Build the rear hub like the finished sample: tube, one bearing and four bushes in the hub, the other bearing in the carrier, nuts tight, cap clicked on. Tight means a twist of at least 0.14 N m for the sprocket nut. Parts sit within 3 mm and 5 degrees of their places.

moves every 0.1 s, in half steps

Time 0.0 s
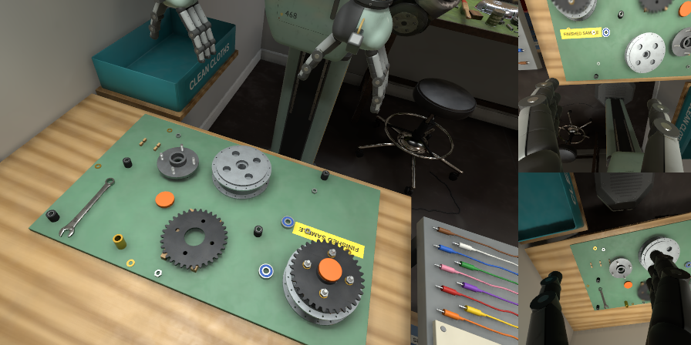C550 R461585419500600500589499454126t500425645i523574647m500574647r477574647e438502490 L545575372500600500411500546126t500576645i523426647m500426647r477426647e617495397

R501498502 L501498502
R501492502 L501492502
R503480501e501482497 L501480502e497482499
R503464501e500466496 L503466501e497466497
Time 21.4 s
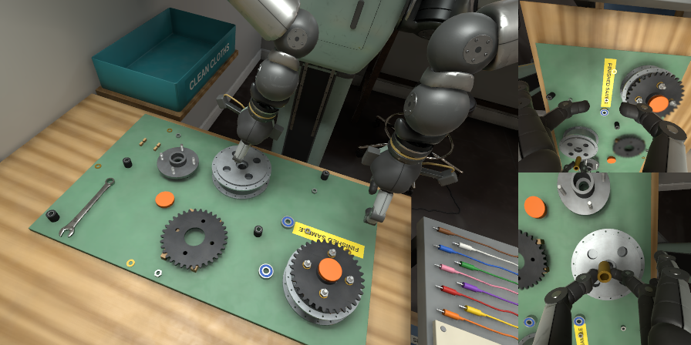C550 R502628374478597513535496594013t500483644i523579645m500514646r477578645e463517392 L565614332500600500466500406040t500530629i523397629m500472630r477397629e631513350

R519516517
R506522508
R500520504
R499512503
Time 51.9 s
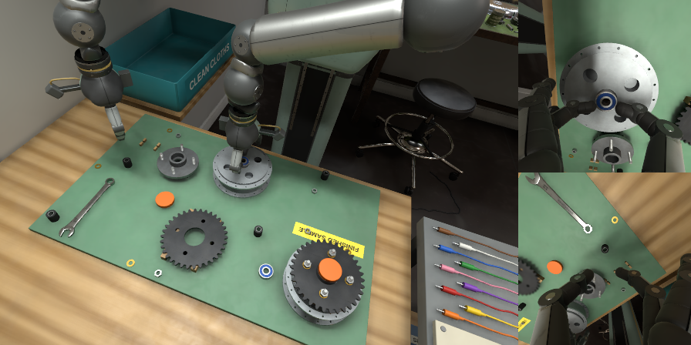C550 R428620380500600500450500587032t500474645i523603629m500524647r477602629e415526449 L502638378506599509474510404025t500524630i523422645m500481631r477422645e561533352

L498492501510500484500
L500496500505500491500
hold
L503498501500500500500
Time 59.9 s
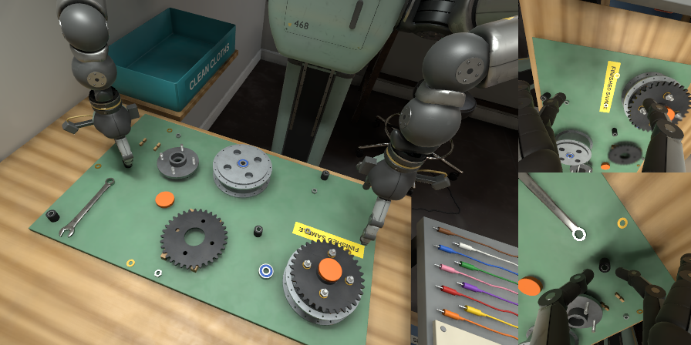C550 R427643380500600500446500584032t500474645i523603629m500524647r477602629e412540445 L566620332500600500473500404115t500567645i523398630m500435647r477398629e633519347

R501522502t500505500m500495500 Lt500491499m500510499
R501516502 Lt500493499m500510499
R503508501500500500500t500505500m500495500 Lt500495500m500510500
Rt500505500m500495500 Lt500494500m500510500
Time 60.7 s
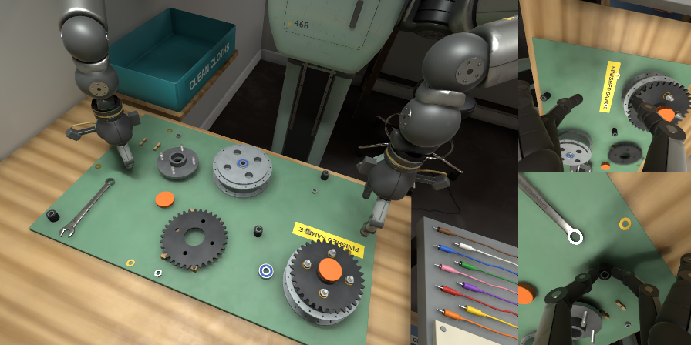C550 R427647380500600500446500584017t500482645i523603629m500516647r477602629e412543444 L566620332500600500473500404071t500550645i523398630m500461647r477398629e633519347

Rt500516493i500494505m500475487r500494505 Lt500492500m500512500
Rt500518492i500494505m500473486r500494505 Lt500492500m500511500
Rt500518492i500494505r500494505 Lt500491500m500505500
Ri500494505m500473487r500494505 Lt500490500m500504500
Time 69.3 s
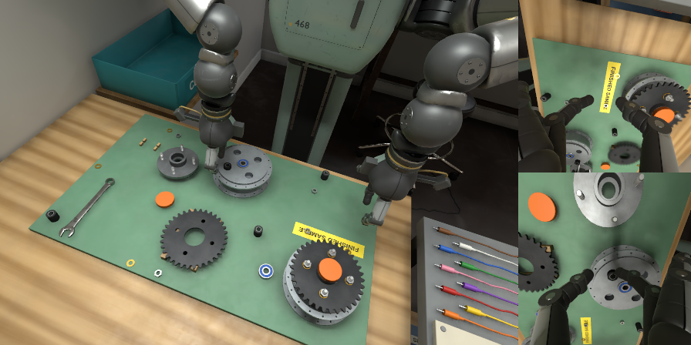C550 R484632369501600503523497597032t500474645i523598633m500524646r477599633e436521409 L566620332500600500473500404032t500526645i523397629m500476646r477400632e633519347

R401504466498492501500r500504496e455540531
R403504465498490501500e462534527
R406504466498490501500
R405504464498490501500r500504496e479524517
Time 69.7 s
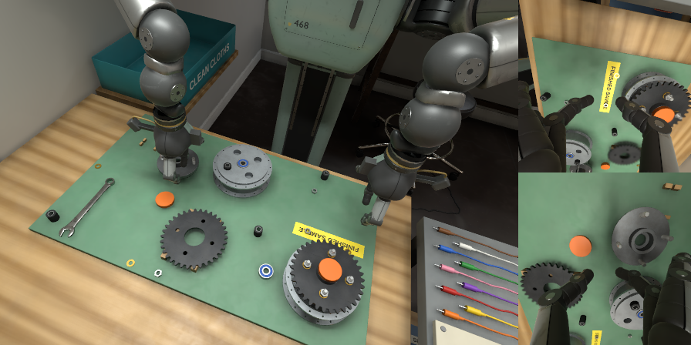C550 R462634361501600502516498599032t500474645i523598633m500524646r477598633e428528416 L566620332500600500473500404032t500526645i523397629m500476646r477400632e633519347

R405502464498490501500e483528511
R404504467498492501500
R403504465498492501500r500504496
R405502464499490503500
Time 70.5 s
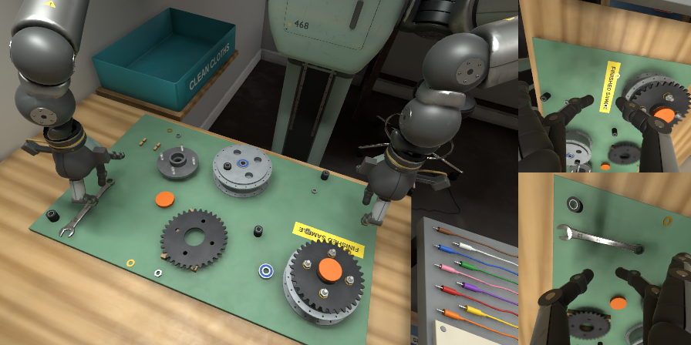C550 R420636346501600501502499600032t500474645i523598633m500524646r477598633e427536414 L566620332500600500473500404032t500526645i523397629m500476646r477400632e633519347

R406502463496492502500e529536450
R414506470499492503500
R425506474499492503500r500504496
R454510482
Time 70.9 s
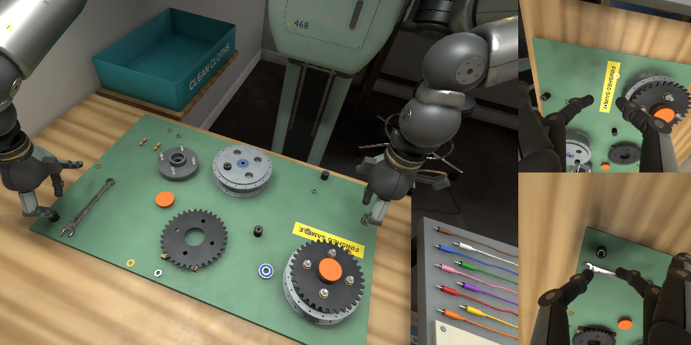C550 R400637339500600501496499600032t500474645i523598633m500524646r477598633e434544403 L566620332500600500473500404032t500526645i523397629m500476646r477400632e633519347

R483516493
R496512502498500501500
Rr500504496
R502498504
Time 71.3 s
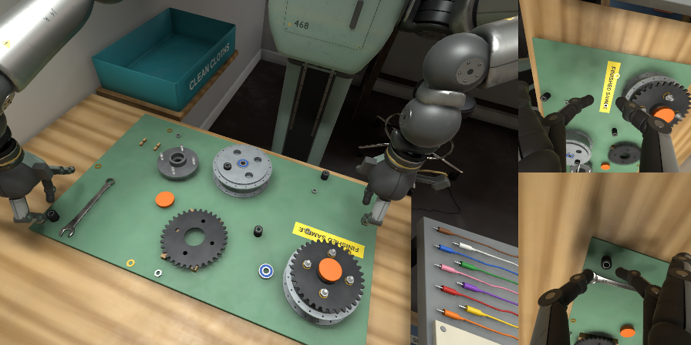C550 R398640337500600500495500600032t500474645i523598633m500524646r477597634e436547401 L566620332500600500473500404032t500526645i523397629m500476646r477400632e633519347

hold
hold
Rr500504497
hold
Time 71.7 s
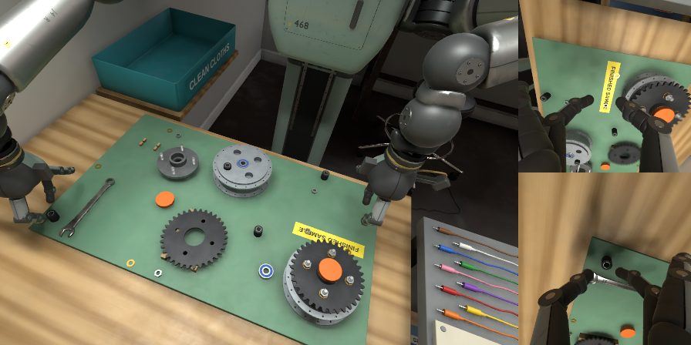C550 R398640337500600500495500600032t500474645i523598633m500524646r477598633e436547401 L566620332500600500473500404032t500526645i523397629m500476646r477400632e633519347

hold
Rr500504496
hold
R504498505r500504497
Rr500503498
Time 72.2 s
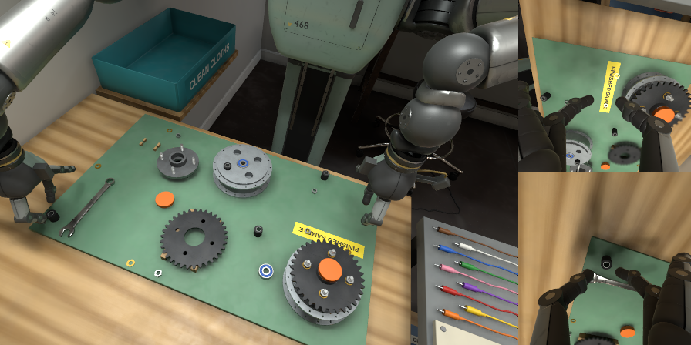C550 R398640337500600500495500600032t500474645i523598633m500524646r477601631e435547401 L566620332500600500473500404032t500526645i523397629m500476646r477400632e633519347

Rr500503497
hold
Rr500502498
hold
R501504506
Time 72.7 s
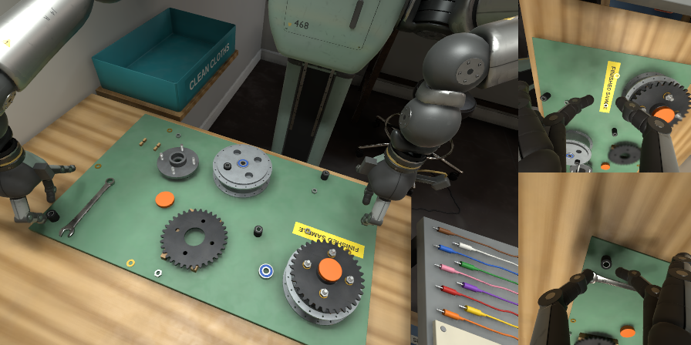C550 R398640338500600500495500600032t500474645i523598633m500524646r477601631e435547401 L566620332500600500473500404032t500526645i523397629m500476646r477400632e633519347

R500512509
R498522510
R499526507t500502500i500504496m500499500r500502498e506534490
R502522504t500505500m500495500
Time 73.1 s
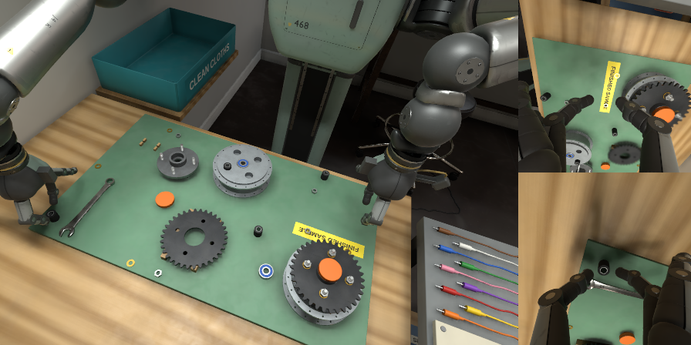C550 R397644339500600500495500600032t500474645i523598633m500524646r477601631e435550401 L566620332500600500473500404032t500526645i523397629m500476646r477400632e633519347

R504518503
Rt500505500m500495500r500502498
Rt500505500m500495500
R502498504t500505500m500495500
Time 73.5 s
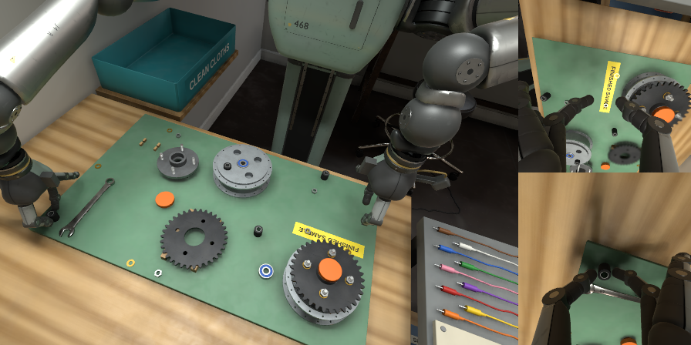C550 R397647338500600500495500600020t500480645i523598633m500518646r477600631e435552401 L566620332500600500473500404032t500526645i523397629m500476646r477400632e633519347

Rt500505500m500495500
Rt500501500m500499500
Rt500507497i500503497m500489495r500501499
Rt500513494i500500499m500478490r500498502
Rt500518492i500497502m500472486r500495504
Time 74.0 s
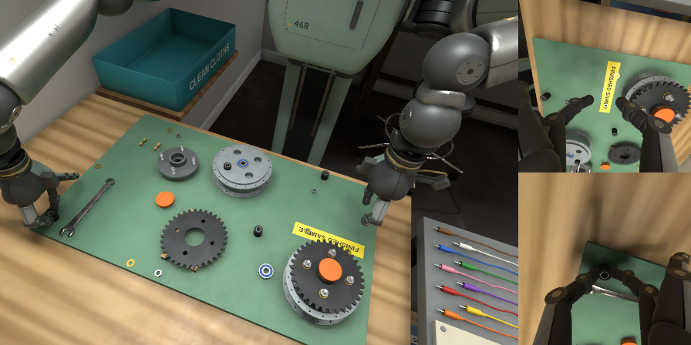C550 R397647338500600500495500600014t500483644i523596635m500515646r477598633e435552401 L566620332500600500473500404032t500526645i523397629m500476646r477400632e633519347

Ri500496503r500493505
Rt500518492i500497502r500493505
Ri500498501r500493505
Rr500493504
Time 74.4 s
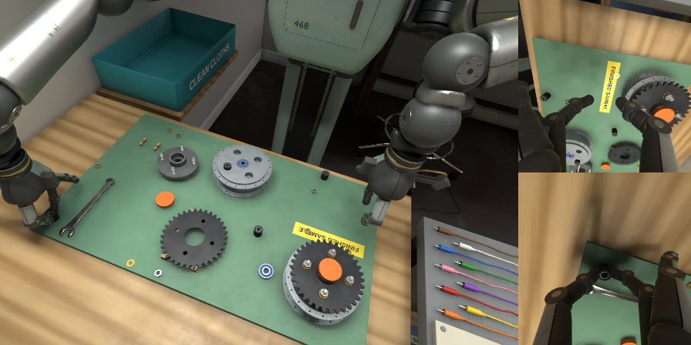C550 R397647338500600500495500600013t500483644i523587641m500515646r477590639e435552401 L566620332500600500473500404032t500526645i523397629m500476646r477400632e633519347

hold
Ri500503498r500496502
R503494505r500494503
R504480505
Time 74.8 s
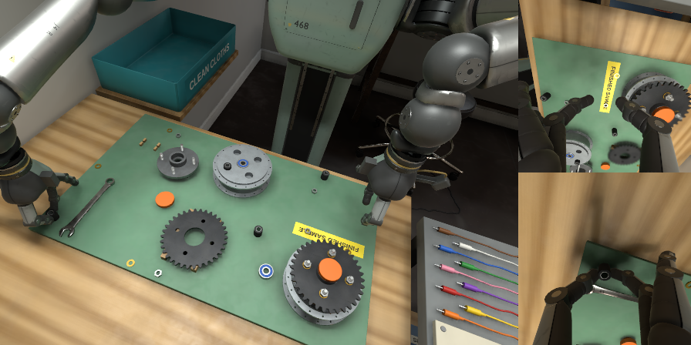C550 R397646339500600500495500600013t500483644i523585642m500515646r477583643e435552401 L566620332500600500473500404032t500526645i523397629m500476646r477400632e633519347

R510468506
R536460518502504504500r500496502
R565458533503506505500
R585466543503506507500
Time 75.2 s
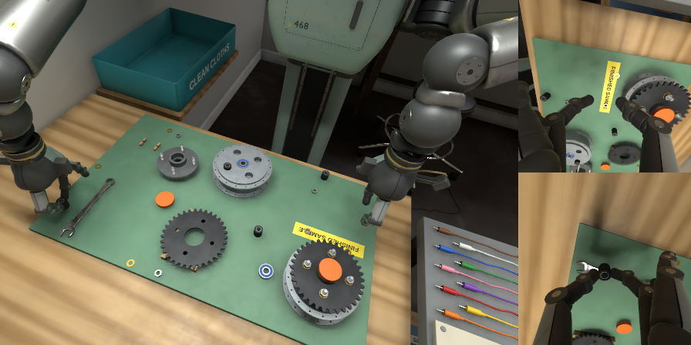C550 R407638343497600501498499600013t500483644i523586642m500515646r477579645e429544409 L566620332500600500473500404032t500526645i523397629m500476646r477400632e633519347

R595478549503508507500
R601486549503508507500
R601486547503508507500e494474516
R601488549503510507500e505468502
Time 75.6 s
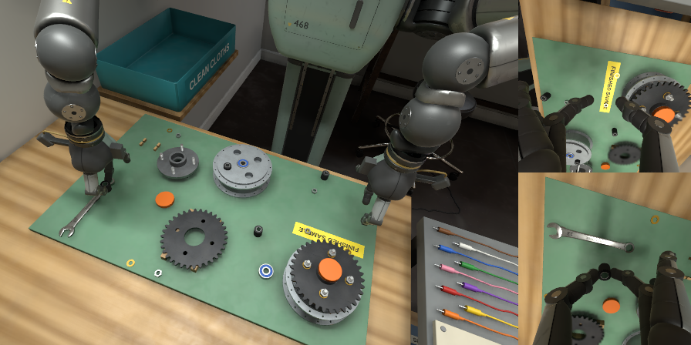C550 R428635353491600503505497600013t500483644i523586642m500515646r477578645e424539417 L566620332500600500473500404032t500526645i523397629m500476646r477400632e633519347

R599486548503510507500e514464493
R602486550505508506500e521466483
R600486549505508506500e528464475
R601486549503508507500e536462469
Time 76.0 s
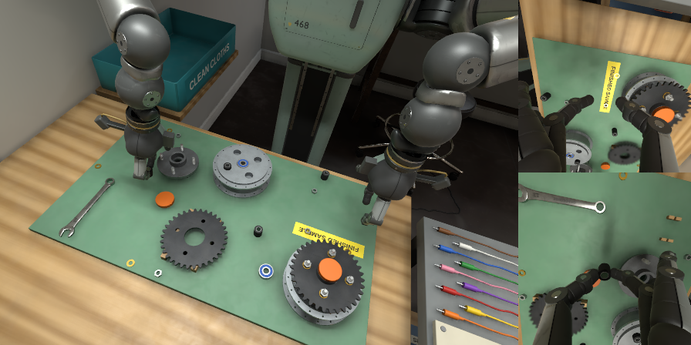C550 R449633363485599506511495599013t500483644i523586642m500515646r477578645e427530415 L566620332500600500473500404032t500526645i523397629m500476646r477400632e633519347

R597488549503510507500e541470465
R599488548503510507500e551464458
R598486546503508507500e557470452
R599486548502508508500e566466452
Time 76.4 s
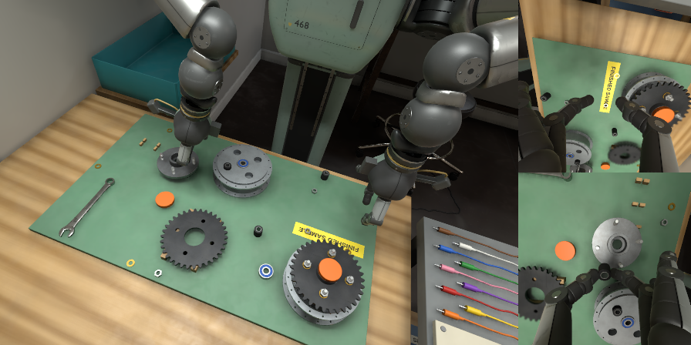C550 R471630372479597509518494598013t500484644i523586642m500515646r477578645e437523407 L566620332500600500473500404032t500526645i523397629m500476646r477400632e633519347

R600488549502510508500e577464452
R596488547503510510500e576478450
R596488547503508507500e582480454
R583494542503506505500e583474464
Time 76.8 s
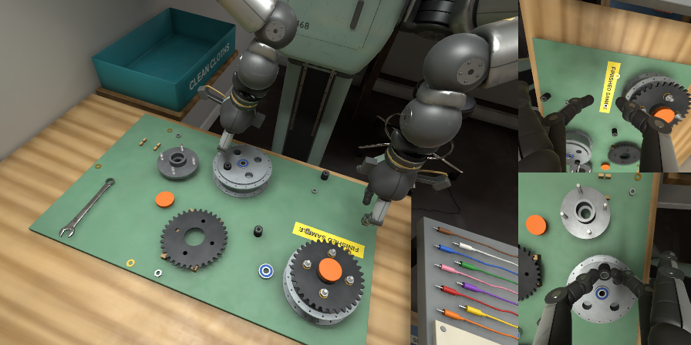C550 R492628382474596512524495597013t500484644i523586642m500515646r477578645e454516397 L566620332500600500473500404032t500526645i523397629m500476646r477400632e633519347

R562500532503506505500e568484471
R539510521
R520518513500502500500
R504522505
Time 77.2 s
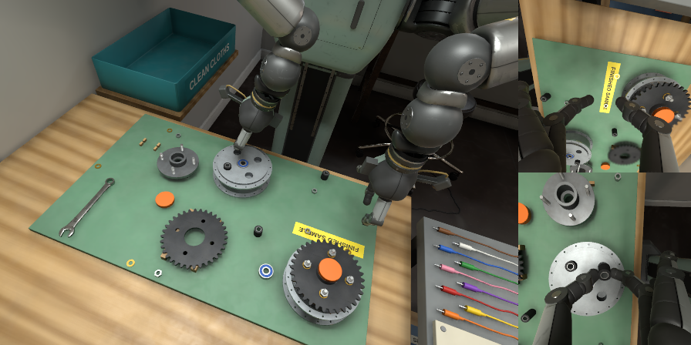C550 R499630386472595513527495596013t500484644i523586642m500515646r477578645e465515392 L566620332500600500473500404032t500526645i523397629m500476646r477400632e633519347

R499520503
R499512503
hold
hold
hold
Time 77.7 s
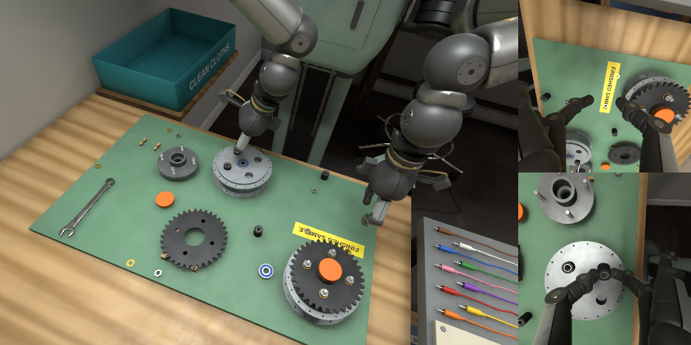C550 R499633386472595513527495596013t500484644i523586642m500515646r477578645e465518390 L566620332500600500473500404032t500526645i523397629m500476646r477400632e633519347

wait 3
R498500501
hold
R498500501
hold
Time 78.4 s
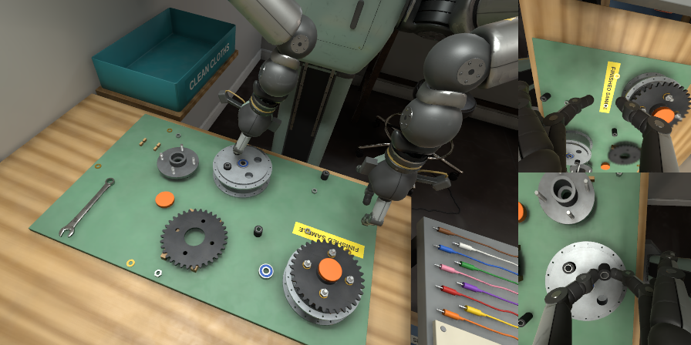C550 R499633385472595513527495596013t500484644i523587642m500515646r477578645e465518390 L566620332500600500473500404032t500526645i523397629m500476646r477400632e633519347

hold
R499498503
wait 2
R501502502503502501500
R502504499505502502500
R500506500
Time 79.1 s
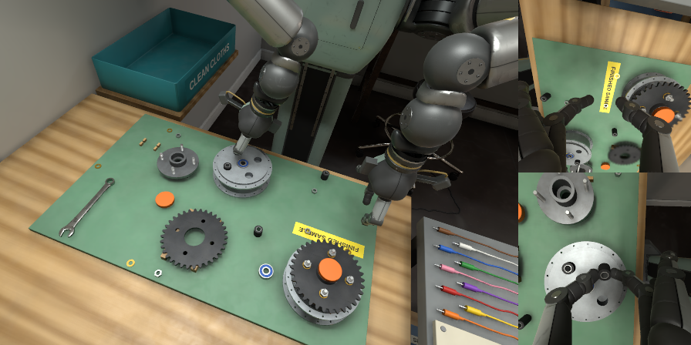C550 R499633385471595515528493596013t500484644i523587642m500515646r477578645e466518390 L566620332500600500473500404032t500526645i523397629m500476646r477400632e633519347

R501506502
R501506502
R501504502
R503502501
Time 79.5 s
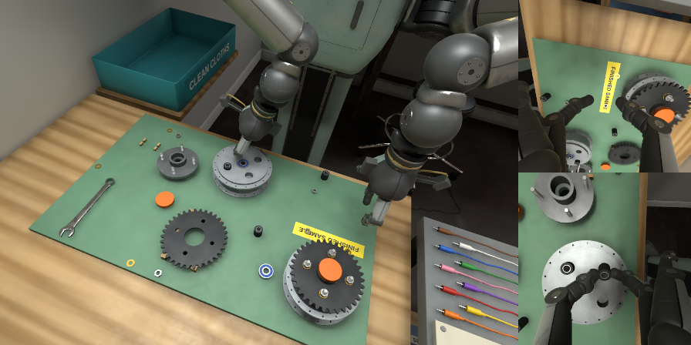C550 R499635385471594516528493596013t500484644i523587642m500515646r477578645e467520389 L566620332500600500473500404032t500526645i523397629m500476646r477400632e633519347

R503502501
R501502502497500493500
R497500504493500486500
R494500505490500478500
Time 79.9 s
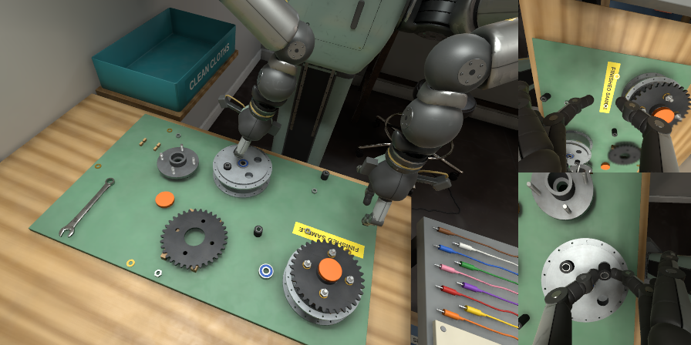C550 R500635385476596513527493596013t500484644i523587641m500515646r477578645e463520391 L567620332500600500473500404032t500526645i523397629m500476646r477400632e633519347

R492500506487500473500
R492500506484500468500
R490500507484500468500
R492500506487500473500
